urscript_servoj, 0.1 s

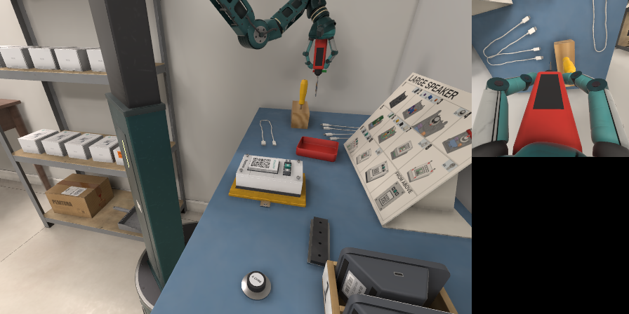R joints 8 37 88 -42 -107 -118, 562 -136 1109, 7 -2 -100, -4 100 -2, 38, tips 0 -31 151, 24 14 151, -19 11 151. Torso joints 834. Base. Camera -290 -746 1239, 52 71 -48, 81 -59 0
servoj([0.1328, 0.6437, 1.5420, -0.7340, -1.8759, -2.0607])
rq_move(190)
set_thumb([0.000, -0.031, 0.151])
set_index([0.024, 0.014, 0.151])
set_middle([-0.019, 0.011, 0.151])
set_torso([0.834])
set_base([0.000, 0.000, 0.0000])

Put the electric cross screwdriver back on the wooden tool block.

servoj([0.0338, 0.7093, 1.4092, -0.7291, -1.8506, -2.0045])
rq_move(216)
set_thumb([0.000, 0.000, 0.136])
set_index([-0.014, -0.008, 0.124])
set_middle([0.017, -0.010, 0.122])
set_base([0.000, 0.000, -0.0001])
